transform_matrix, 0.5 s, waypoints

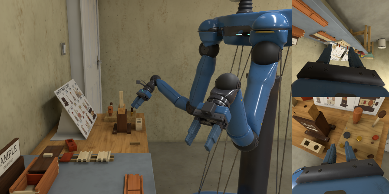R 438 -492 98, 71 17 -69, 23 -97 0, 30. L 542 483 246, 66 39 -64, -50 87 1, 52. Base. Camera 911 1090 540, -32 -92 -23, -94 33 0
right matrix: 0.667 0.230 0.709 0.438 0.158 -0.973 0.167 -0.492 0.728 0.001 -0.685 0.098; gripper: 0.030
left matrix: -0.559 -0.498 0.663 0.542 -0.316 0.867 0.386 0.483 -0.767 0.006 -0.641 0.246; gripper: 0.052
base: 0.000 0.000 0.000

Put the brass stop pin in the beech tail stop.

right matrix: 0.662 0.230 0.714 0.460 0.156 -0.973 0.169 -0.488 0.733 -0.001 -0.680 0.063
left matrix: -0.558 -0.499 0.663 0.543 -0.316 0.867 0.386 0.483 -0.767 0.006 -0.641 0.246
